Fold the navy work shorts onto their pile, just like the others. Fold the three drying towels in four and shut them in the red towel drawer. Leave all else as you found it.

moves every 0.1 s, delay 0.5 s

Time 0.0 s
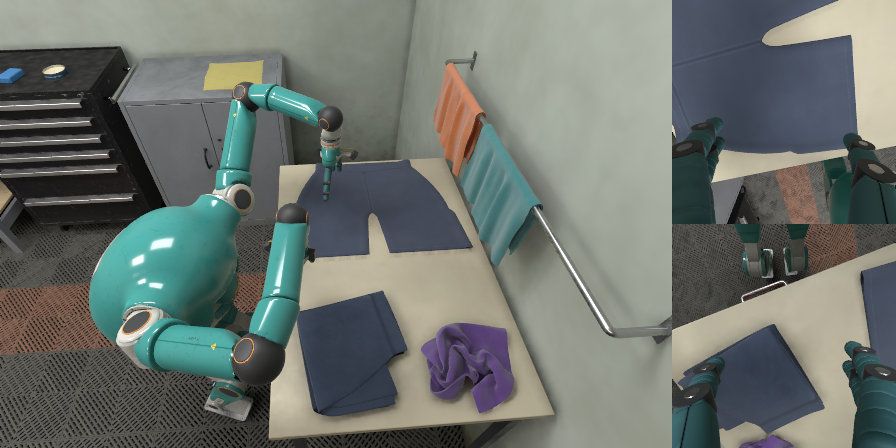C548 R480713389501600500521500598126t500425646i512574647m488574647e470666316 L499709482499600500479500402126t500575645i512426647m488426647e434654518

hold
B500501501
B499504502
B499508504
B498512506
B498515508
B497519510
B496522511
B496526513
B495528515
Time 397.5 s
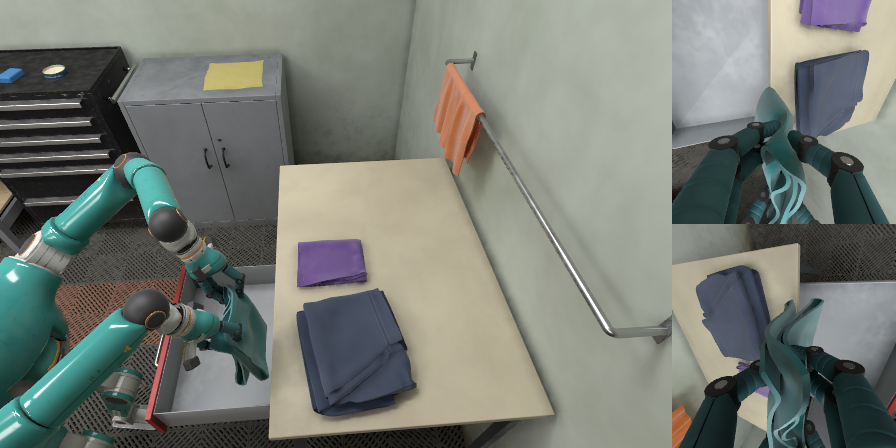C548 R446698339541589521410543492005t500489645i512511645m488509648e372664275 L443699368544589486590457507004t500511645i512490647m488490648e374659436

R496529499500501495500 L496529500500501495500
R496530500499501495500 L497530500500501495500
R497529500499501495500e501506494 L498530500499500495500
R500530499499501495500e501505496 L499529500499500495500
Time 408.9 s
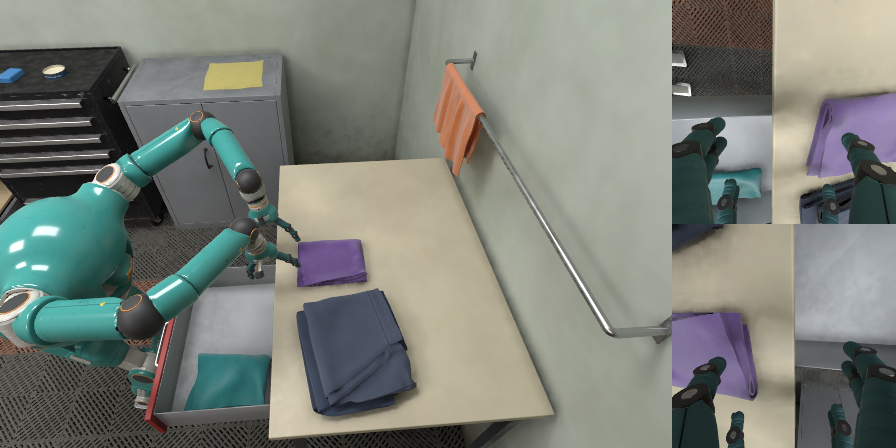C548 R459738415517597519402519492126t500427646i512572646m488572647e404680345 L456740443520597485598481508126t500573646i512429647m488428646e397675509

R512505501500500502500 L511505501500500502500
R509509501500501502500 L509508501500500502500
R506509501 L507508501
R505507500500500501500 L505507500500500501500
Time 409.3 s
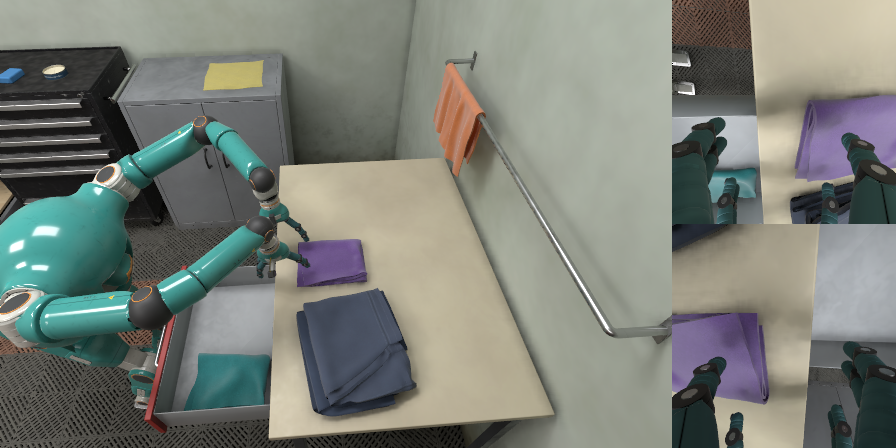C548 R466738416512597519401514491126t500427646i512572646m488572647e405683353 L463740443515598484599486509126t500573646i512429647m488428646e400677505

R503507500 L503507500
R501509500 L501509500
R500508500 L500509500
R500507500 L500507500
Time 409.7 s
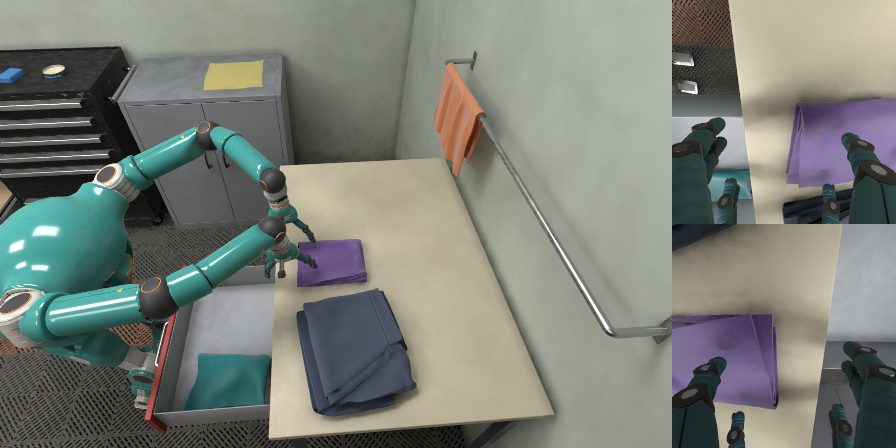C548 R469741416509598519401511492126t500427646i512572646m488572647e406687359 L466742444512598484599489508126t500573646i512429647m488428646e403679501

R500506500 L500505500
R500505500 L500505500
hold
hold
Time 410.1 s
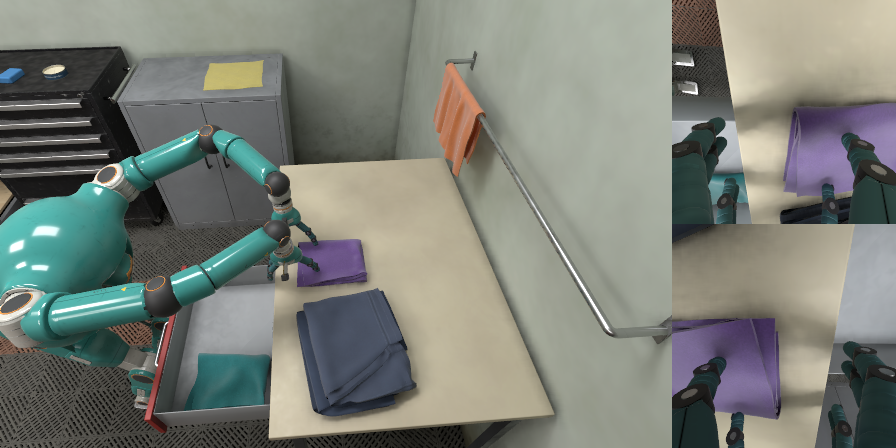C548 R470744416509598519401510492126t500427646i512572646m488572647e406689360 L467745444512598484599490508126t500573646i512429647m488428646e403681501

hold
hold
R498501500500500499500 L498501500500500499500
R496503500500500497500 L495503501500500497500
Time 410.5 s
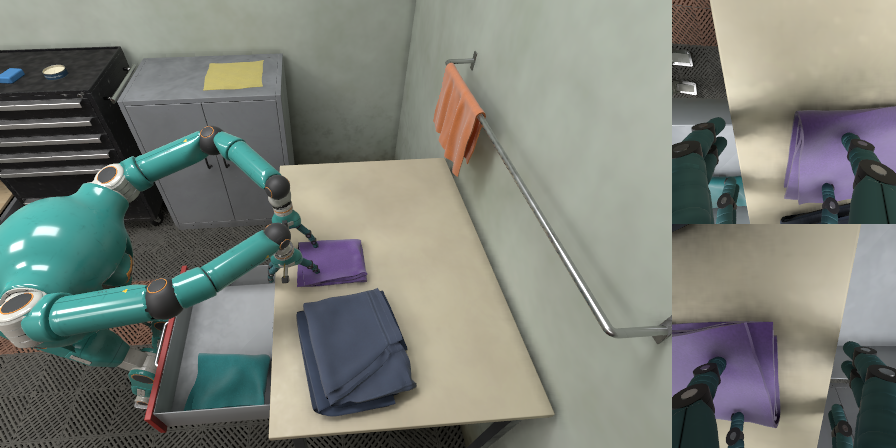C548 R470747417509598519401511492126t500427646i512572646m488572647e406690360 L467748444512598484599489508126t500573646i512429647m488428646e404682501

R493505501500500495500t500501500 L493504502500500494500e493495512
R490506501500500493500 L491505502501500492500e492494513
R487507502501500491500 L488506502501500491500e490493515
R485507502501500489500e496487475 L486508502501500490500
R484508502501500488500 L484509503501500488500
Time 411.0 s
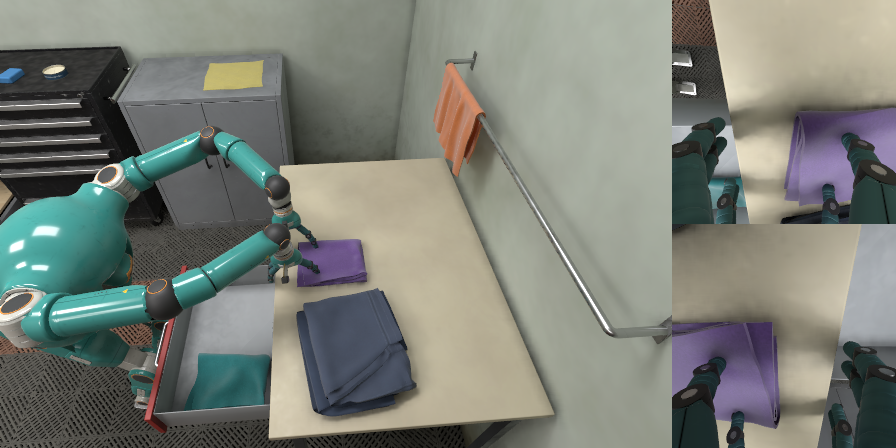C548 R470747417511598519401513492126t500426645i512572646m488572647e406690357 L466748444514598484599487508126t500573646i512429647m488428646e403682503

R483509502501500487500t500502501 L483509503501500486500
R483510502501500486500 L483509503501500486500
R483510503501500486500t500503501 L483510503501500486500
R483511503502500486500 L484510503501500485500
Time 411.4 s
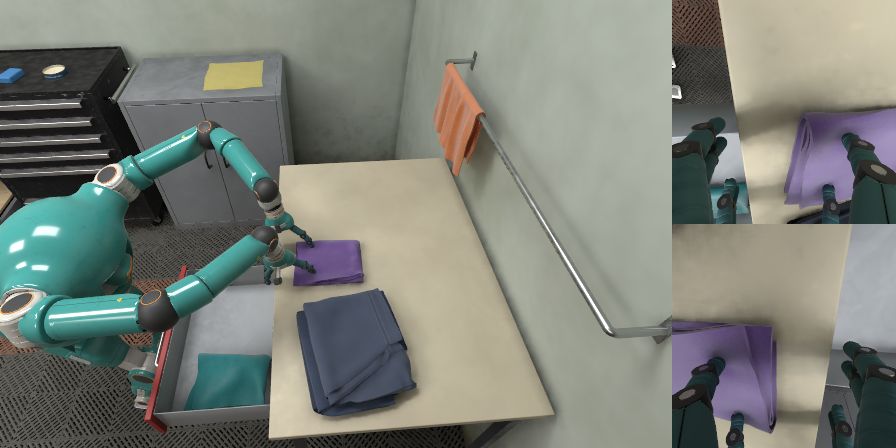C548 R465750417525595519404527492126t500426645i512572646m488572647e406686347 L462751445527595485596474508126t500573646i512429647m488428646e399679509

R483510502502500486500 L484510503501500485500
R484510502501500485500 L485510502502500485500
R485510501501500485500 L485510501502500485500
R486509500501500486500 L487509501501500486500t500499500
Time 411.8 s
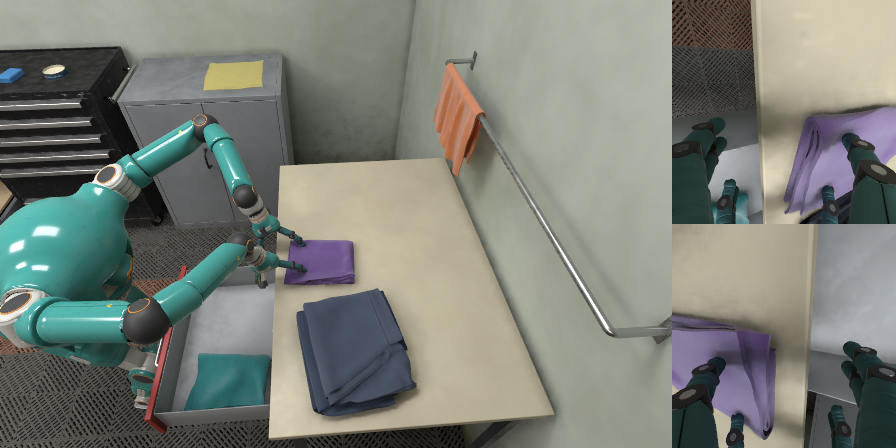C548 R459753418544587521412546493126t500426645i512572646m488572647e404682341 L455755446546588487589454507126t500573646i512429646m488428646e394679516

R488508499501500487500 L488508500501500486500
R489507499501500488500 L489507499501499487500
R491507499501500489500 L491507499501500489500t500499500
R493505500501500491500 L493505499501500491500
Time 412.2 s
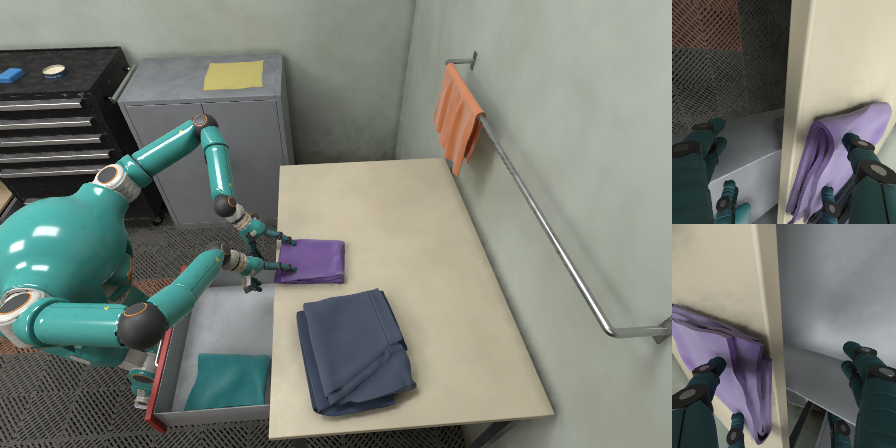C548 R453757419560577522422563493126t500427645i512572646m488572647e404684339 L450758447563577488578438506126t500574646i512428646m488428646e393684519

R494504500501501493500 L494504500501500493500e504509496
R496503499500501495500 L496503500500500495500e503506496
R498502499500500497500 L498502500500500497500
R499501500t500503501 L499501500
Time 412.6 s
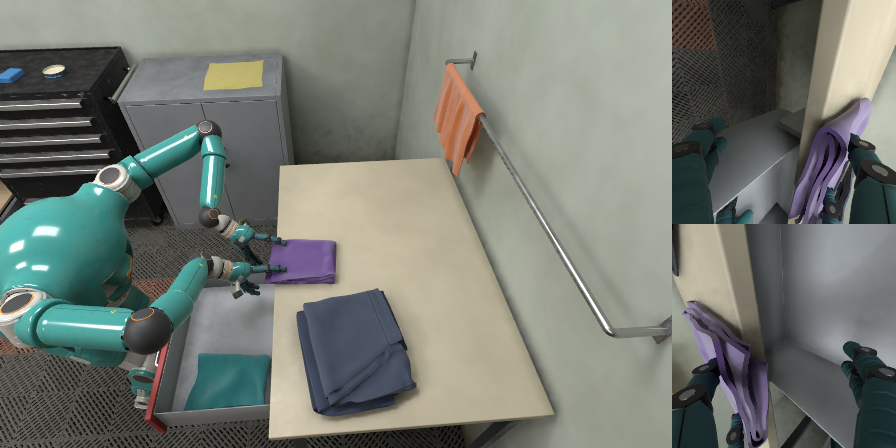C548 R447760419575562524437578494126t500427645i512572646m488572647e405689339 L444761446578562489563422505126t500573645i512428646m488428646e394691519

R500501500500500499500 L499500500500500499500
hold
R500500500 L500500500
hold
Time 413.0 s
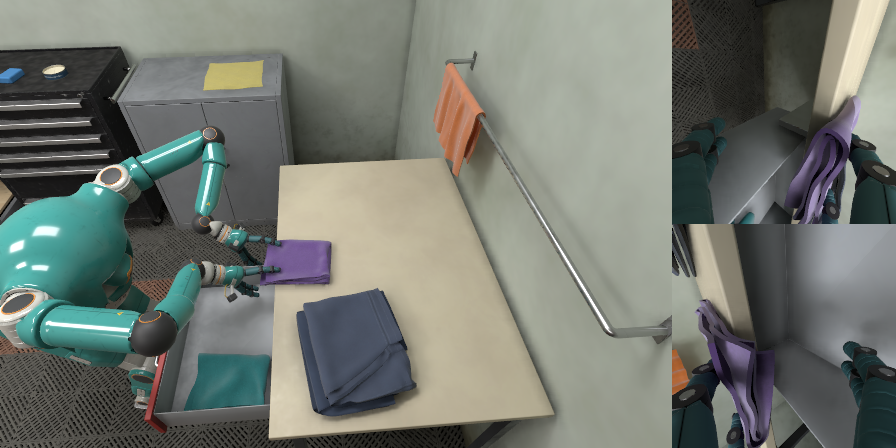C548 R446761419579556524443582495126t500427645i512572646m488572647e406693340 L443762446582556489557418505126t500573645i512428646m488428646e396694518

hold
Lt500499501
hold
hold
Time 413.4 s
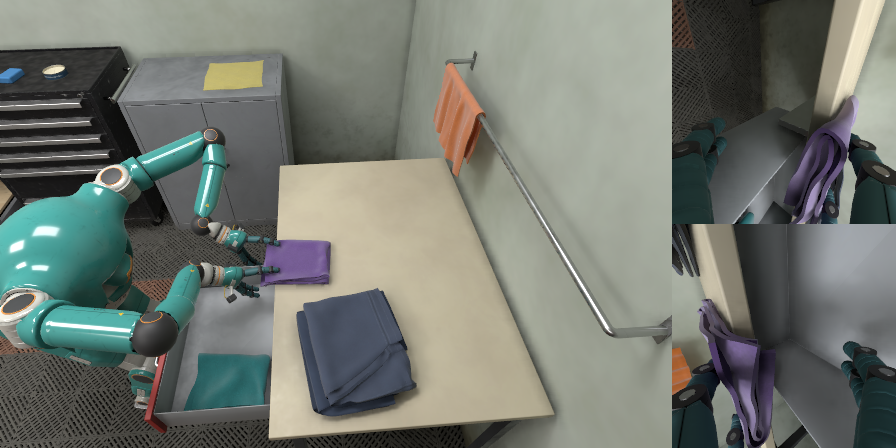C548 R446761419580555524445583496126t500427645i512572646m488572647e406693340 L442762446583555489556417505126t500573645i512428646m488428646e396694518

hold
R501500500500500499500t500504501i500498500m500498500 L501500500500500499500t500498500i500502500m500502500
R502499500500500498500t500506500i500494500m500495500 L503499500500500498500t500495500i500505500m500506500
R503499500500500497500m500495500 L503499500501500497500i500505500
R503499500501500497500t500505500i500495500m500495500 L503498501501500497500t500496500i500505500m500505500
R503499500501500497500t500504500i500495500m500495500 L503499501500500497500t500497500i500505500m500505500
R504498500500500496500t500504500i500495500m500495500e500499503 L504499500500500496500t500497500i500505500m500505500
R504499500500500496500t500504500i500495500m500496500 L503499500500500496500t500497500i500505500m500505500
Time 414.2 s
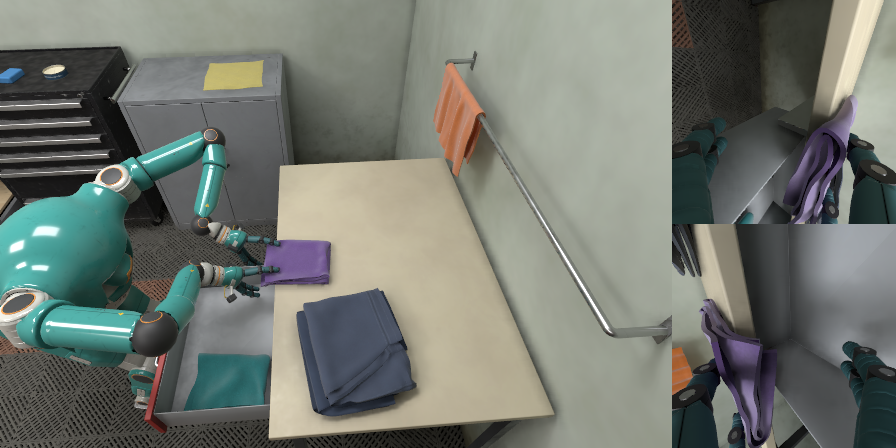C548 R446760419581554524446584495123t500429645i512569647m488570647e406693340 L443762446584554489554416505123t500571646i512431647m488431647e396694518

R504499500501500496500t500504501i500495500m500496500 L503498500500500496500t500496500i500505500m500505500
R503500500500500497500t500504500i500495500m500496500 L503499501501500496500t500496500i500505500m500505500
R503498501500500496500t500504500i500495500m500496500 L504498500501500496500t500496500i500505500m500505500
R503498501501500496500t500504500i500495500m500495500 L503499500500500497500t500496500i500505500m500505500
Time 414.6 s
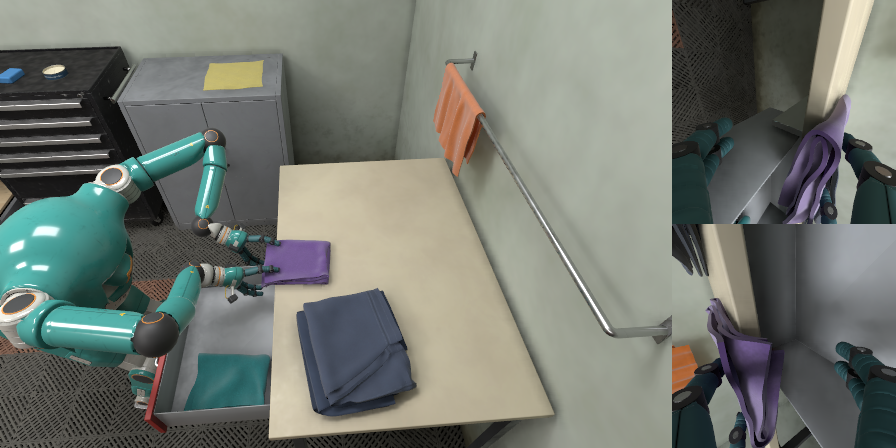C548 R448760419583549524450587496112t500434645i512562647m488563647e406694340 L444761447586549490550413504111t500567646i512438647m488438647e396695518

R503498500501500496500t500504500i500495500m500495500 L503499500500500496500t500496500i500505500m500505500
R503498500500500496500t500504500i500495500m500495500 L503498501500500496500t500496500i500505500m500505500
R503499501500500496500t500504500i500495500m500495500 L503498501500500496500t500496500i500505500m500505500
R503499501500500497500t500504500i500495500m500495500 L503499501500499496500t500496500i500505500m500505500
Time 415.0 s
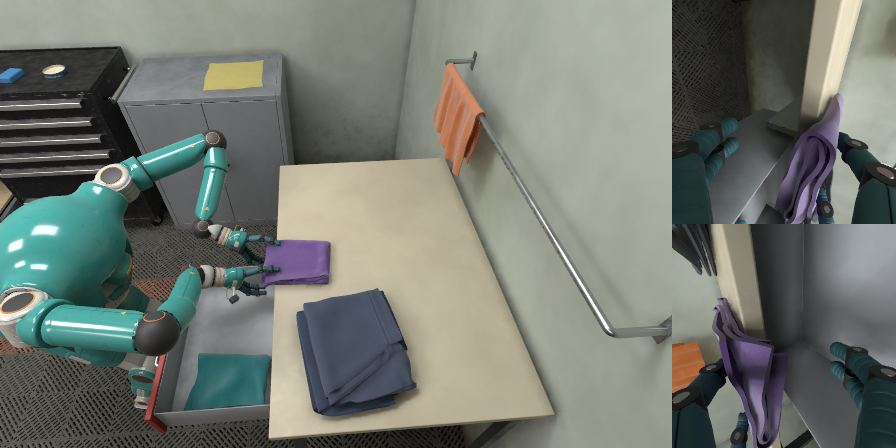C548 R449759419586544525455589496102t500438645i512556646m488558647e406695341 L446760447589544490545411503101t500562646i512444647m488444647e397697517

R503498500500500497500t500505500i500495500m500495500 L502499500501500496500t500496500i500505500m500505500
R503498499500500496500t500505500i500495500m500495500 L502498500501500497500t500495500i500505500m500505500
R502498500501500496500t500505500i500495500m500495500 L503498500500500497500t500495500i500505500m500505500
R502498500501500496500t500505500i500495500m500495500 L503498500500500496500t500495500i500505500m500505500
